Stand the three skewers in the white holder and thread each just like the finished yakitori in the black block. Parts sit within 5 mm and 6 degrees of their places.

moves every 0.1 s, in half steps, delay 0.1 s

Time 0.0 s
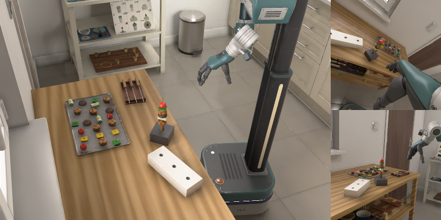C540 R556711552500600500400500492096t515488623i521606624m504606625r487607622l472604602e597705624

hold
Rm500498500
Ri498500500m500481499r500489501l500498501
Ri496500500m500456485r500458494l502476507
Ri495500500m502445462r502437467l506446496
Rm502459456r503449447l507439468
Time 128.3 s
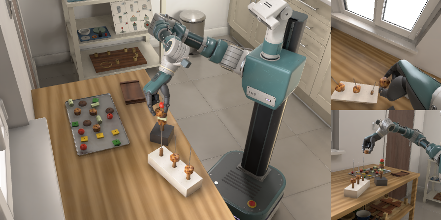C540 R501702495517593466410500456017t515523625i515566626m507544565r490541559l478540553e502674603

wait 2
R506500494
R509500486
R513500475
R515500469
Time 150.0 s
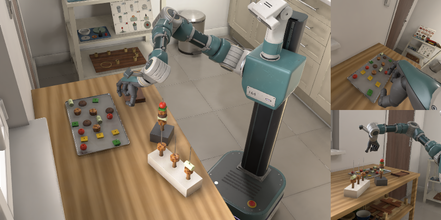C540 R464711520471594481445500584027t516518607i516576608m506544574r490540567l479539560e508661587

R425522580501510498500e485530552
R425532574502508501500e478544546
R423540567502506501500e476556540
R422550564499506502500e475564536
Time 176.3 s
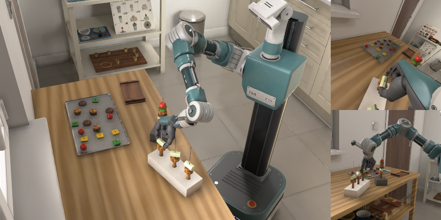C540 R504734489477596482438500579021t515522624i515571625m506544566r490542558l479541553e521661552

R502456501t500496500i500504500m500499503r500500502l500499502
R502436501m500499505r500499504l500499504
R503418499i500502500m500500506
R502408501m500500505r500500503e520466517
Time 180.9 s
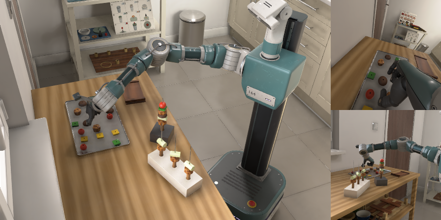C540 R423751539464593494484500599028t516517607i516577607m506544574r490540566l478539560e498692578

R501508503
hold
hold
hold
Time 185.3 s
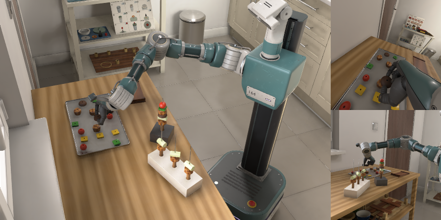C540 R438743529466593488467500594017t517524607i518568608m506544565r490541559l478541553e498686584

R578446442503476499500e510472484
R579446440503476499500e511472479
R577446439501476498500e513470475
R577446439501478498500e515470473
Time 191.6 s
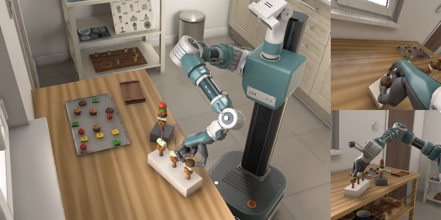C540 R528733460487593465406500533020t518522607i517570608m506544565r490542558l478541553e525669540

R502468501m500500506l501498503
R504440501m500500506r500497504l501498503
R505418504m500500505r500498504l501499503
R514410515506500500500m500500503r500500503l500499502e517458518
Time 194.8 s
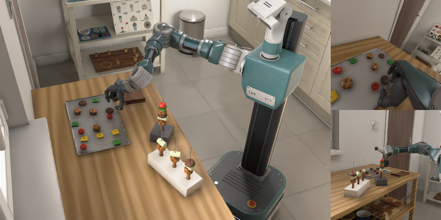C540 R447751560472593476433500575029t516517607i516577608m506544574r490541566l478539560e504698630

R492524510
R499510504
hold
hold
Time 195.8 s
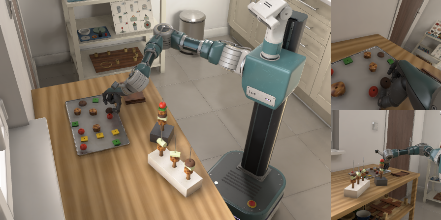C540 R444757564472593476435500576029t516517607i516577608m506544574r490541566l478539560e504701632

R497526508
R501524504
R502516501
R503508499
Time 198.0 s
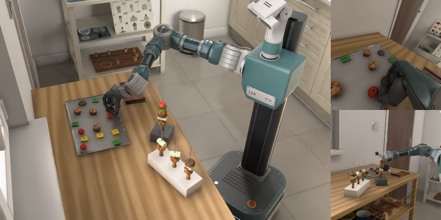C540 R443760564472593475434500576018t517524606i517568607m506544569r490540561l479540555e504702632

R540442450502488501500m500501498
R553442437502484501500
R560440429502482501500
R561442425502480501500
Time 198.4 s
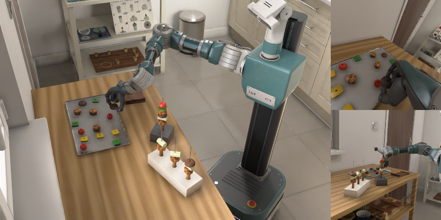C540 R451749555474593474428499570018t517524607i518568608m506544566r490541559l479540554e503699629

R561444425502480501500
R561444425502480501500
R561442424502480501500
R563442424502480501500e491460444
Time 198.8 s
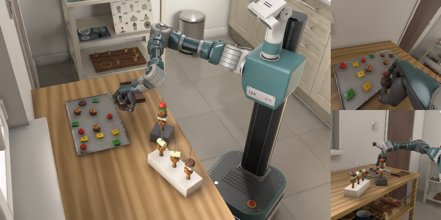C540 R463737540477593472419497559018t517524607i518568608m506545566r490541559l479540554e500693620

R563444424502480501500e495456439
R561444425502480501500e498456442
R561444425502480501500
R561442425502482501500
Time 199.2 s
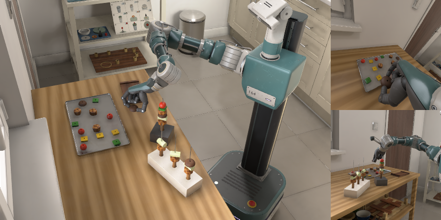C540 R476726524480594471412496547018t517524607i518568608m506545566r490541559l479540554e499685607

R563442424502482501500
R563444424502480501500e511460434
R563446426502480501500e517456436
R565450427500482500500
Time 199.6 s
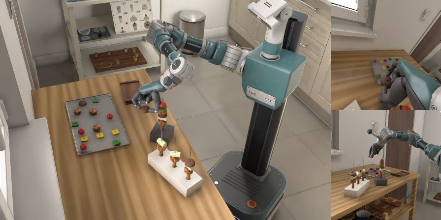C540 R488714508484594470406495534018t517524607i518568608m506545566r490541559l479540554e500676593

R568458428498484499500
R574474430497488497500
R577490433495490496500e520484433
R577502439493494496500e521488437
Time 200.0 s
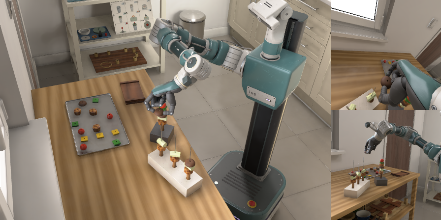C540 R502706493488594468403495523018t517524607i518568608m506545566r490541559l479540554e505670579

R570506448493496496500e521492444
R553506463495498496500
R535504476
R518502491498500499500
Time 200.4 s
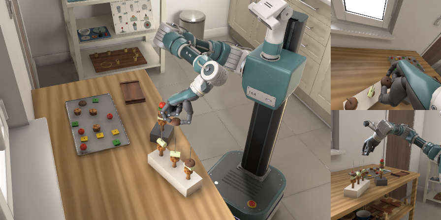C540 R516706482492593464402499520018t517524607i518568608m506545566r490541559l479540554e509667567

R507500498498500499500
R502500501
hold
hold
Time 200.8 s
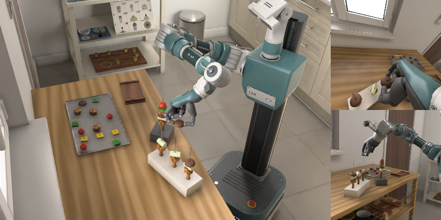C540 R518707481492593463402500521018t517524607i518568608m506545566r490541559l479540554e509668566

hold
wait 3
R500498494
R498498487
R495500477
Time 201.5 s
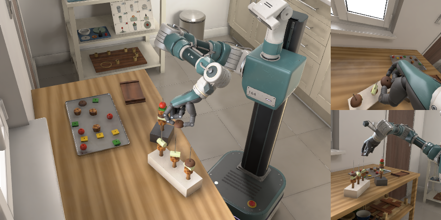C540 R517707480492593463402500521018t517524607i518568608m506545566r490541559l479540554e510668565

R492502472
R492504472
R494506479
R499512491
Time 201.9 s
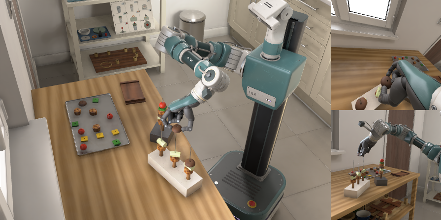C540 R516707474492593463402500521018t517524607i518568608m506545566r490541559l479540554e511669562

R503516499
R504522501
R503528499e496508499
R503542499e494514498
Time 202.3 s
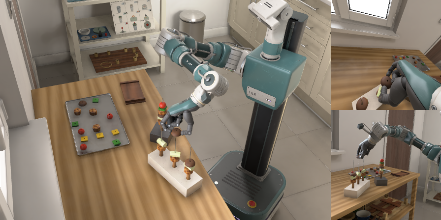C540 R515711474492593463402500521018t517524607i518568608m506545566r490541559l479540554e510670560

R504554501e491522497
R504566501e489530494
R502568501500498500500e489530494
R504562501
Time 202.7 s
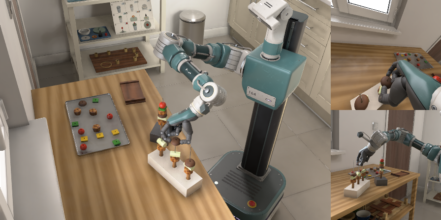C540 R515723473492593463402500521018t517524607i518568608m506545566r490541559l479540554e509674560

R504546501
R504530501
R502514501
R502504501
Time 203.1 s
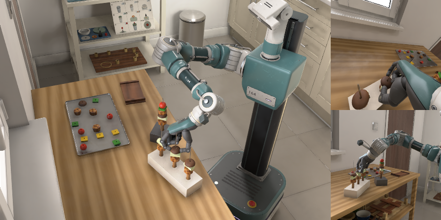C540 R515732474492593463402500520018t517524607i518568608m506545566r490541559l479540554e507679558

hold
hold
R502500501t500501499i500497499
Ri500499500
Rt500499500i500501500
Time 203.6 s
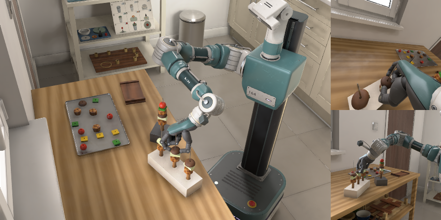C540 R515733474492593463402500520018t517524606i517568608m506545566r490541559l479540554e507679558

R504500499t500498500i500501500
Rt500497500i500502499
R502498501t500497500i500503500
R502486501t499495500i499507500m500500501r500500501l500500501
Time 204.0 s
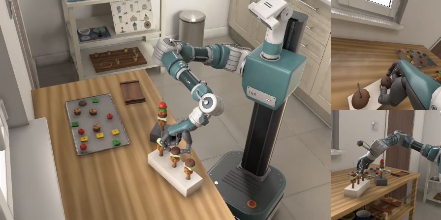C540 R515733474492593463402500520021t517521606i517570607m506545566r490541559l479540554e507679558

R502470501m500499505r500499504l500499502
R504444501i499505500m500500506r500499504l501498503
R503424503m500500505r500499504l501498503e509466509
R506410508495502503500m500500504e511458518
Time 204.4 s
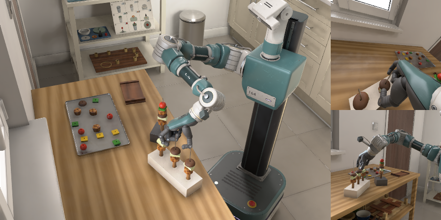C540 R515725474493593463402500520028t516517606i516577608m506544571r491540563l479539556e508677559

R508412520489502507500r500500502l500500502e506462527
R505426535487500508500r500500502e496472543
R494446551487500508500
R473466563490498505500l500501501
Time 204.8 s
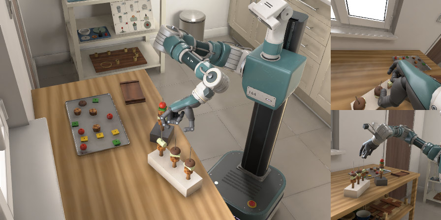C540 R516709479489589457402497521029t516517606i516577608m506544574r491540565l479538558e509669565

R451480570
R431490574501498498500e471520598
R422494575505498497500e477524600
R420496576508496496500e482530597
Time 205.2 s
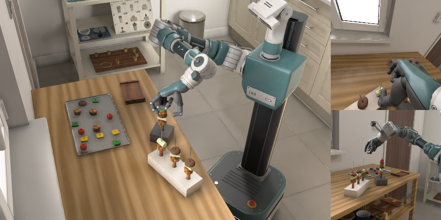C540 R504705493489588454402497519029t516517606i516577608m506544574r491540566l479539559e503671583

R418496576508496496500e487534595
R418494576508496496500e493536590
R418494576508496496500e497538583
R418496574506498494500e502536577
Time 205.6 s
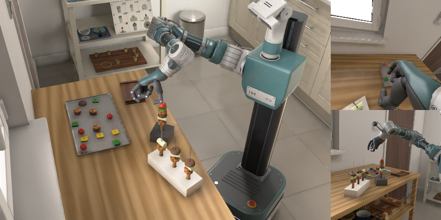C540 R487704509493590458401499516029t516517606i516577608m506544574r491540566l479539559e501677602

R418496576506498494500e504536569
R418496576508496496500e507532561
R420496576508496496500e509530556
R423502573505498497500e509528547
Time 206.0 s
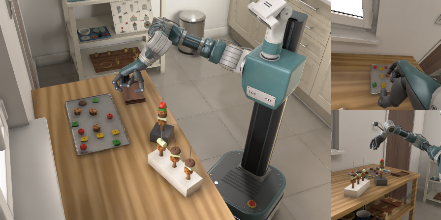C540 R469704525497592462401503513029t516517606i516577608m506544574r491540566l479539559e501684617

R425514572505498497500
R429532567504500499500
R432548564
R437560561499504502500
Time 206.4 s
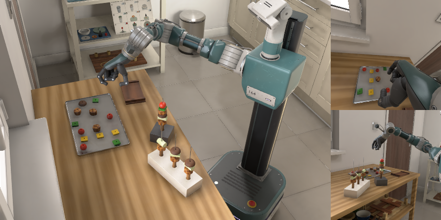C540 R453708539500593464401504512029t516517606i516577608m506544574r491540566l479539559e503691626

R439566562499504502500
R440570560499504502500
R440570560499504502500
R440570560499504504500
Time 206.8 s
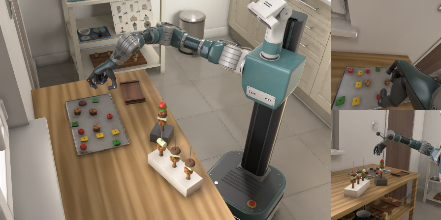C540 R440722552498593464401503514029t516517606i516577608m506544574r491540566l479539559e506698634

R442570561501504504500
R442572561
R440570558499504502500
R442570559499504502500
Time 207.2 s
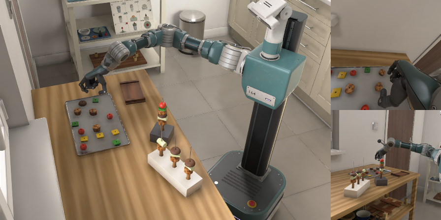C540 R426737564495593464401502517029t516517606i516577608m506544574r491540566l479539559e508703639

R446568556499504502500
R455562546
R468552533499502502500
R484536518
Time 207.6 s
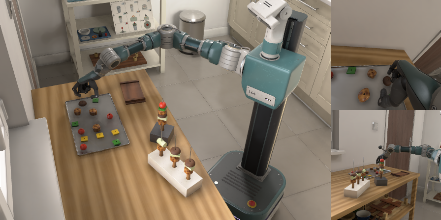C540 R415751575494593463402501519029t516517606i516577608m506544574r491540566l479539559e509705639

R495522509
hold
R502502501
hold
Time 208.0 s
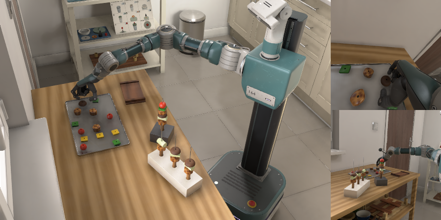C540 R413755576493593463402500520029t516517606i516577608m506544574r491540566l479539559e508705639

hold
R504498499
hold
R502498501
R497500501
R493504502
R488512504
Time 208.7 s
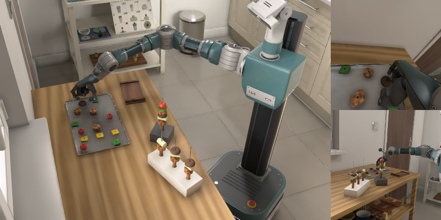C540 R413756576493593463402500520029t516517606i516577608m506544574r491540566l479539559e508705638

R485518506
R492522504
R500522500499500502500
R502516501
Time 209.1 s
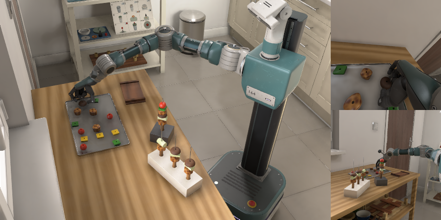C540 R410760577493593463402500520029t516517606i516577608m506544574r491540566l479539559e507705636

R502508501
hold
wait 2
R504498499t501505500i501495500
R506498500
